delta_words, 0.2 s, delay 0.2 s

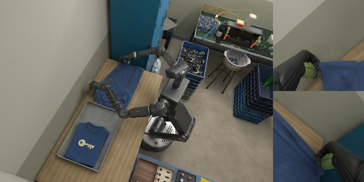R -12 1649 1415, -11 99 5, -93 -12 36, 0, tips 15 49 120, 17 60 126, 4 54 124, -13 51 122, -28 53 110. L -287 1570 1021, -33 93 18, 82 38 -44, 0, tips 16 -48 121, 20 -61 126, 4 -57 124, -12 -53 122, -28 -55 109. Base. Camera 2490, 8 84 53, 100 -9 0

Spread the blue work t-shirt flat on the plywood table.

R up 1t504520489i502478491m501495498r500501500l500500500 L near 1 tipaway 0t503478488i500520492m501507497r500500500l500500500 B462493500
